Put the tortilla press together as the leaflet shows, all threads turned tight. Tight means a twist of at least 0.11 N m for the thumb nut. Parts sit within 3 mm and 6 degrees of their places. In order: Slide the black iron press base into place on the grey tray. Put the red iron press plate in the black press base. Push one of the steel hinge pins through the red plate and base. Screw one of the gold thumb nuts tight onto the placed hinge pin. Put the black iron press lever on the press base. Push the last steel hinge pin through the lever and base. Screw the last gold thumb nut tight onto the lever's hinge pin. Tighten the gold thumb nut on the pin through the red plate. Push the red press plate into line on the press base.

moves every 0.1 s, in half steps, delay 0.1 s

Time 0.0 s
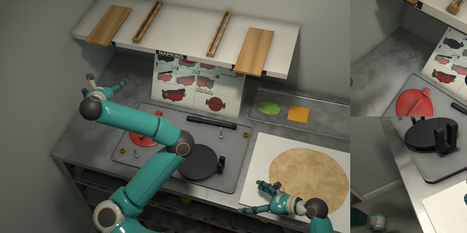C552 R542816405424547544559523577126t500425646i512574647m488574647e590825313 L417744480497553585597483515126t500575645i512426647m488426647e482754422

hold
R500492500 L498494498
R500476500502500500500e494484502 L496478496502500500500e494484502
R500458498502500498500e490466501 L496458494502500498500e492468500
R498444498502500498500e488452501 L496446494502500498500e488456495
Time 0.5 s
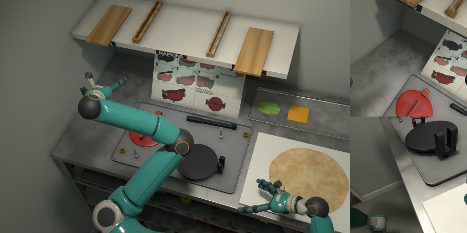C552 R542810405424547545559521578126t500425646i512574647m488574647e589821314 L416739479497552585597482515126t500575645i512426647m488426647e481749422

R498444498e488450503 L498446496e490458493
R500448500e486450501 L498450496e489460491
R500458500500500498500e484454497 L498458498500500500500e491464488
R498462500e482456495 L498460500e491468486
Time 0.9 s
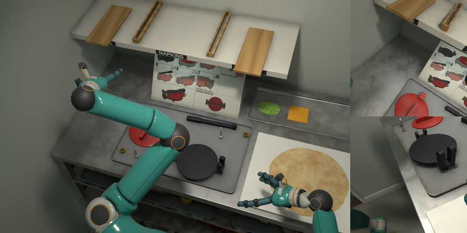C552 R542799404424548545559520578126t500425646i512574647m488574647e586810314 L416727478497552586597481515126t500575645i512426647m488426647e478740420

R500466500500500500500e480458495 L500464502e491474484
R502474502500500502500e474464496 L504474506e491484484
R502494502496500502500e472476496 L509492510498500502500e495500486
R502510504496500502500e482494499 L511506511496500502500e498512496
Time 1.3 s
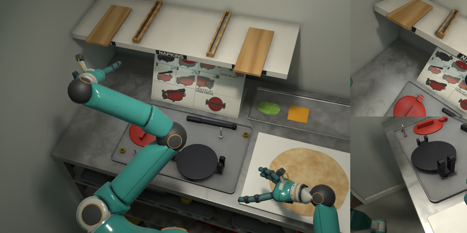C552 R542793404424547544559521578126t500425646i512574647m488574647e581802313 L416721479497552585597482515126t500575645i512426647m488426647e476736416

Re494506500 L507510510
hold
L498492496
R500494498
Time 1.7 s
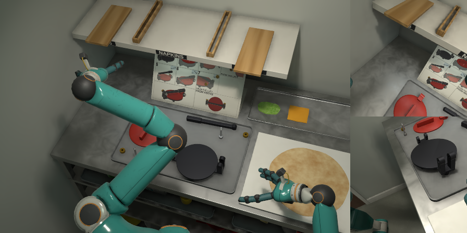C552 R542795405424547544559523578126t500425646i512574647m488574647e580803313 L417722480496553585597483515126t500575645i512426647m488426647e476738417

Lt500501500i500499500m500499500
Lt500507496i500493497m500493497
Lt500516490i500483491m500483491
Lt500524483i500476485m500476485
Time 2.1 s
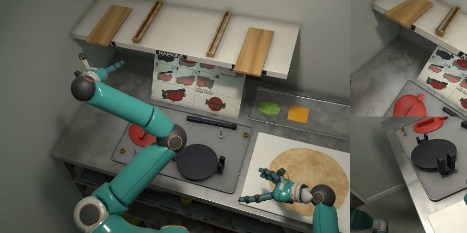C552 R542795405424547544559523578126t500425646i512574647m488574647e580803313 L417722480497553585597483515126t500581642i512420644m488420644e476738417

Lt500522483i500478485m500478485
Li500485489m500485489
Lt500506494i500493494m500493494
Lt500501498
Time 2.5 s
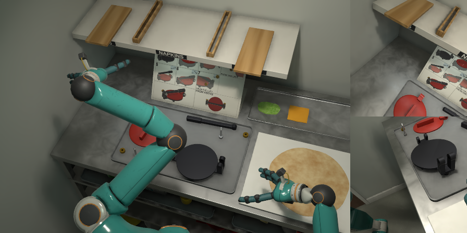C552 R542795405424547544559523578126t500425646i512574647m488574647e580803313 L417722480497553585597482515126t500602626i512398630m488398630e476738417

hold
Rt500506500i500494500m500494500 L500500500502500502500
Rt500512500i500488500m500488500 L504502502504496508500
L510506505509492516500
R500500500t500510499i500490499m500490499 L517510509516488527500
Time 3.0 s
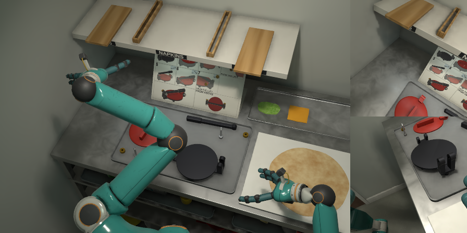C552 R542794405424547544559523578115t500433646i512565647m488565647e580803313 L418723480493551586598486517126t500602626i512398629m488398629e479743417

Rt500507500i500489500m500489500 L521514513522482537500
Rt500506500i500489500m500489500 L527516514529480542500
Rt500505500i500488500m500488500 L531518518533480546500
Rt500506500i500489500m500489500 L531520520535482548500
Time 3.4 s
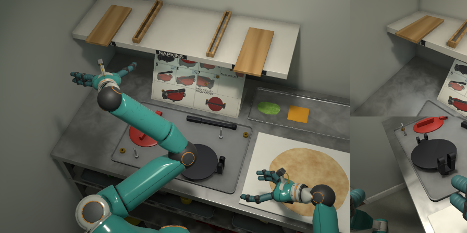C552 R542795405424547544559523578094t500442646i512553647m488553647e580803313 L422725483469529591595510529126t500602626i512398629m488398629e485771414

Rt500507500i500489500m500489500 L533522522539486548500
Rt500508500i500488500m500488500 L535522522543492548500
Rt500509500i500488500m500488500 L537524522543498548500
Rt500509500i500488500m500488500 L541528522545504545500
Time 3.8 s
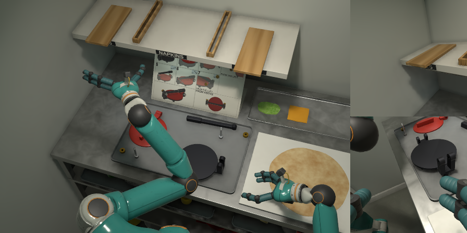C552 R542794405424547544559523578073t500450646i512540647m488540647e580803313 L430729488458487590584532544126t500602626i512398629m488398629e479806408

Rt500509500i500488500m500488500 L545532521545510543500
Rt500509500i500488500m500488500 L549538519540518542500
Rt500511500i500495500m500495500 L553544519536526542500e368614500
Rt500512500i500494500m500494500 L559550517530536542500
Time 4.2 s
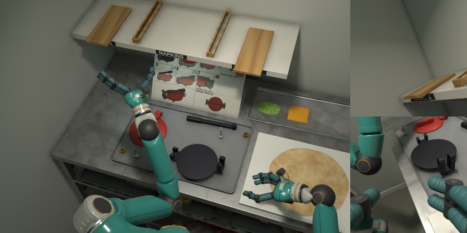C552 R542794405424547544559523578049t500461646i512526647m488526647e580803313 L441736493477449583577543548126t500602626i512398629m488398629e457833405

Rt500512500 L563554514518542541500
Rt500503500i500498500m500498500 L567556512506546542500
Rt500508498i500492498m500492498 L571558508498548542500
Rt500505500i500499500m500499500 L570560504488546543500
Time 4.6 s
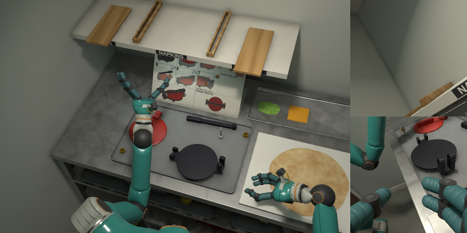C552 R542794405424547544559523578035t500471646i512523647m488523647e580803313 L456748495520438576573561530126t500602626i512398629m488398629e418844411

Rt500509497i500494498m500494498 L568560500481542545500
Rt500500501i500503501m500503501 L566558494475538548500
Rt500501500 L563560488469536548500
Rt500499501i500503501m500503501 L559562483467532548500e387374563
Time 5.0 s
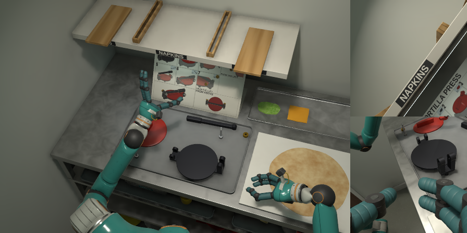C552 R542794405424547544559523578025t500477645i512519646m488519646e580803313 L472762495560463571554584498126t500602626i512398629m488398629e384828423

L555564477463526546500e419368559
L550566471459520546500
L546568465457518545500
L540570460454514543500
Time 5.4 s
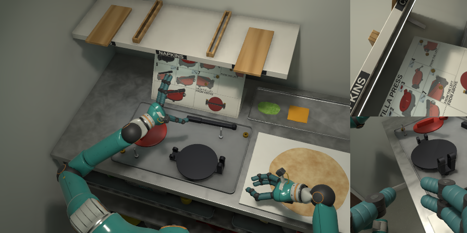C552 R542794405424547544559523578028t500477645i512522647m488522647e580803313 L484777489577507563520592465126t500602626i512398629m488398629e373802435

L534568456452508541500
L529566454450504541500
L525564452450504543500
L519558453452502543500
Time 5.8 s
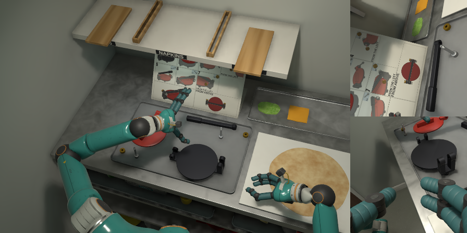C552 R542794405424547544559523578028t500477645i512522647m488522647e580803313 L491794479571551548491574434126t500602626i512398629m488398629e381789444

L515554453455500545500
L513552453457500549500
L513550455461500550500
L511548455465498554500
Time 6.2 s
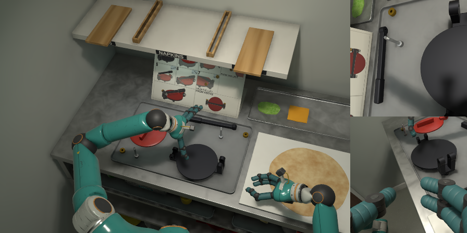C552 R542794405424547544559523578028t500477645i512522647m488522647e580803313 L494807468547585524470541414126t500602626i512398629m488398629e400786450

L510544457469498554500
L508538463475498548500e587484507
L504532472482496539500e566474502
L503522482490498529500e544476501
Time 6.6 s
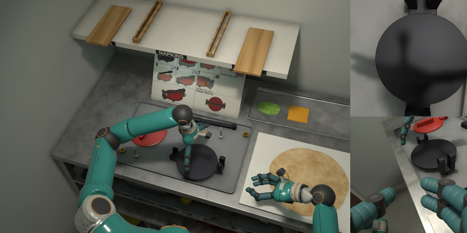C552 R542794405424547544559523578028t500477645i512522647m488522647e580803313 L496817459511599504463508408126t500602626i512398629m488398629e419782452

L501512490493498516500e526486500
L500508496
hold
hold
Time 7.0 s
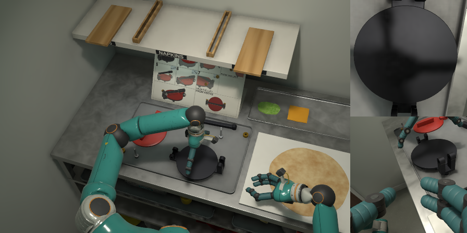C552 R542794405424547544559523578028t500477645i512522647m488522647e580803313 L496819457500600500464500407126t500602626i512398629m488398629e423780452

hold
L500506502
L500516502e494494500
L498528502500498500500e492490500
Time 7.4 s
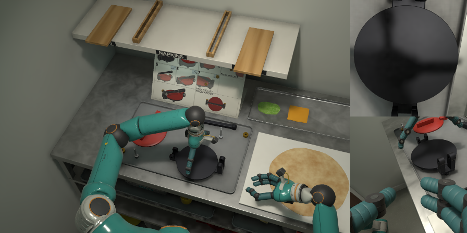C552 R542794405424547544559523578028t500477645i512522647m488522647e580803313 L496821457500600500464500407126t500602626i512398629m488398629e422780452

L498536504e492502500
L498544504500498500500
L498546504500498500500
L500542502
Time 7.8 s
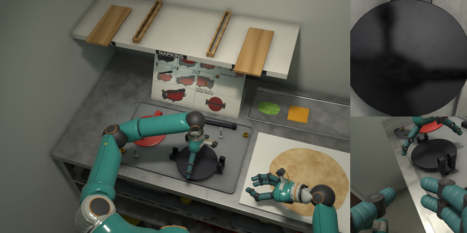C552 R542794405424547544559523578028t500477645i512522647m488522647e580803313 L495830458500600500465500406126t500602626i512398629m488398629e421783452

L500540500
L500532500
L500524500
L500514500
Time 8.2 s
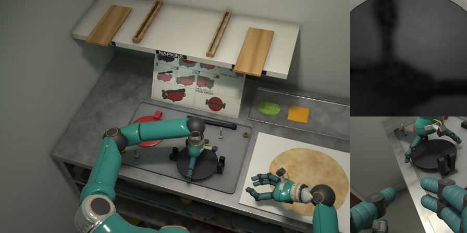C552 R542794405424547544559523578028t500477645i512522647m488522647e580803313 L495837458500600500465500406126t500602626i512398629m488398629e420786451

L500508500
L500504500
hold
Lt500496504i500505503m500505503
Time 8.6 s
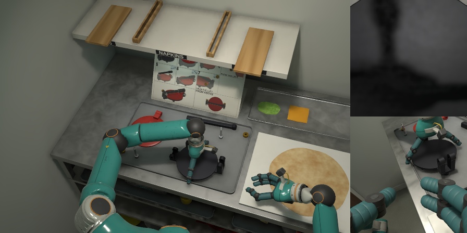C552 R542794405424547544559523578028t500477645i512522647m488522647e580803313 L495838458500600501465500406126t500602626i512398629m488398629e420787451

Lt500488510i500513508m500513508
L500500500t500488510
Lt500488510i500512508m500512508
Lt500498501i500499500m500499500
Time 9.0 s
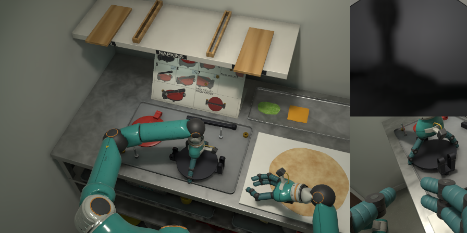C552 R542794405424547544559523578028t500477645i512522647m488522647e580803313 L495838458500600500465500406126t500594633i512408635m488408635e420787451

Lt500491505i500505503m500505503
Lt500482509i500511506m500512506
Lt500480510i500515508m500515508
Lt500479510i500516507m500516507
Lt500477511i500518508m500518508
Lt500477511
hold
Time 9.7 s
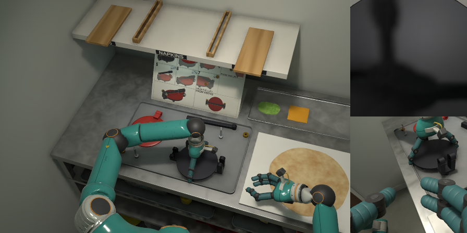C552 R542794405424547544559523578028t500477645i512522647m488522647e580803313 L495838458500600500465500406126t500592634i512410636m488410636e421787451

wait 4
L498502502502504500500
L496502504502512500500
L494502506502522498500
L493502512502534498500
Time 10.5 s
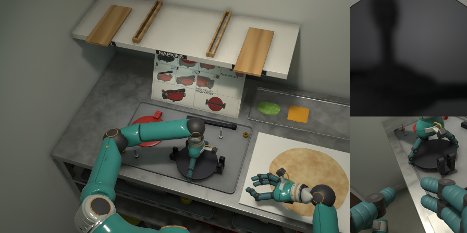C552 R542794405424547544559523578028t500477645i512522647m488522647e580803313 L495838458500600500461500408126t500592634i512411636m488411636e420786451

L491502515502544498500
L491502517502550498500t500476511m500513506
L491504519502554498500
L489504519502558498500
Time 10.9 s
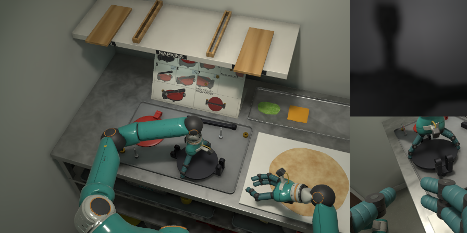C552 R542794405424547544559523578028t500477645i512522647m488522647e580803313 L493838462500600500435500424126t500591635i512411636m488415638e418785452

L491504515502558498500t500478510i500517508m500508504
L493502512502556498500i500519508
L492502508500556498500i500521510e490488503
L490502509500556500500t500483507i500527512m500508504
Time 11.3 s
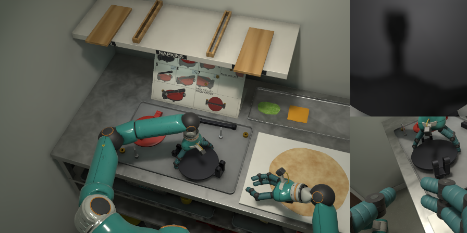C552 R542795405424547544559523578028t500477645i512522647m488522647e580803313 L491838466501600501411501454126t500578642i512412637m488422642e416784452

L488500507500556500500t500493504i500521511m500510505
L484502507500556500500t500502501i500516509m500504503
L483504515500558500500t500505499i500514507m500498500
L481504519500558500500t500505498i500512506m500493498
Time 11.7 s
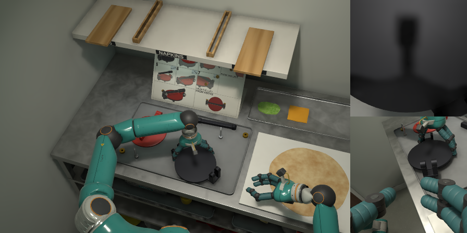C552 R542794404424547544559523578028t500477645i512522647m488522647e580803313 L489837468501600500401501490126t500574645i512414639m488428646e414783452

L481504519500556500500t500503499i500507504m500493498
L483504517500550502500t500502499i500506503m500494498
L485504515500544502500t500502499i500505503m500496498
L489504511500536502500t500502499m500497498
